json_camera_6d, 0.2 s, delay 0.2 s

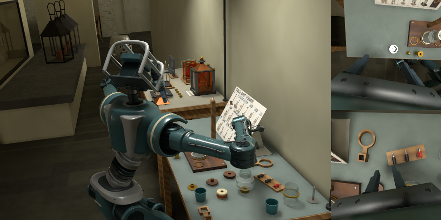R 399 227 1599, 35 81 47, 46 29 -84, 34. L -2 -70 1991, 31 89 33, 0 35 -94, 92. Base. Camera 897, -7 -93 -35
{"right": {"position": [0.399, 0.227, 1.599], "rotation": [0.817, -0.511, 0.269, 0.457, 0.286, -0.842], "gripper": 0.034}, "left": {"position": [-0.002, -0.070, 1.991], "rotation": [0.951, -0.289, -0.113, -0.004, 0.352, -0.936], "gripper": 0.092}, "base": [0.000, 0.000, 0.000]}

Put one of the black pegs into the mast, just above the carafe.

{"right": {"position": [0.429, 0.269, 1.590], "rotation": [0.824, -0.510, 0.247, 0.433, 0.284, -0.855], "gripper": 0.034}, "left": {"position": [-0.002, -0.070, 1.991], "rotation": [0.951, -0.289, -0.112, -0.004, 0.353, -0.936], "gripper": 0.092}, "base": [0.000, 0.000, 0.000]}
